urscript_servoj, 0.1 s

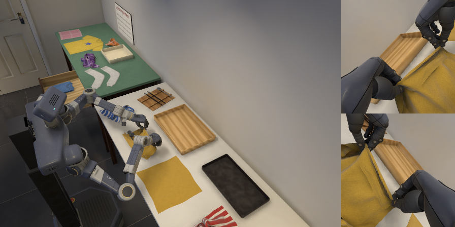R joints 45 63 -71 97 51 -63 15, 578 -121 894, 18 9 -98, 86 46 20, 0, tips 14 38 126, 21 49 125, 3 47 126, -12 47 122, -28 49 109. L joints 34 83 -90 97 45 -52 51, 579 34 909, 25 -12 -96, -87 41 -27, 0, tips 14 -40 125, 21 -51 126, 3 -50 125, -13 -47 122, -28 -49 109. Torso joints 486. Base. Camera 109 -1142 2159, 38 65 -66, 86 -50 0
servoj([0.7774, 1.1037, -1.2400, 1.6884, 0.8972, -1.0948, 0.2703]) # right
rq_move(255) # right
set_thumb([0.014, 0.038, 0.126]) # right
set_index([0.021, 0.049, 0.125]) # right
set_middle([0.003, 0.047, 0.126]) # right
set_ring([-0.012, 0.047, 0.122]) # right
set_little([-0.028, 0.049, 0.109]) # right
servoj([0.6002, 1.4512, -1.5670, 1.7013, 0.7801, -0.9053, 0.8949]) # left
rq_move(255) # left
set_thumb([0.014, -0.040, 0.125]) # left
set_index([0.021, -0.051, 0.126]) # left
set_middle([0.003, -0.050, 0.125]) # left
set_ring([-0.013, -0.047, 0.122]) # left
set_little([-0.028, -0.049, 0.109]) # left
set_torso([0.486])
set_base([0.000, 0.000, 0.0000])

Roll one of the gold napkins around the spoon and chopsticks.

servoj([0.7696, 1.0930, -1.2408, 1.6581, 0.8925, -1.0682, 0.2520]) # right
set_thumb([0.017, 0.062, 0.117]) # right
set_index([0.019, 0.038, 0.120]) # right
set_middle([0.004, 0.041, 0.123]) # right
set_ring([-0.012, 0.048, 0.122]) # right
servoj([0.5876, 1.4441, -1.5704, 1.6710, 0.7805, -0.8970, 0.8844]) # left
set_thumb([0.017, -0.061, 0.117]) # left
set_index([0.020, -0.038, 0.121]) # left
set_middle([0.004, -0.045, 0.122]) # left
set_base([0.000, 0.000, -0.0001])
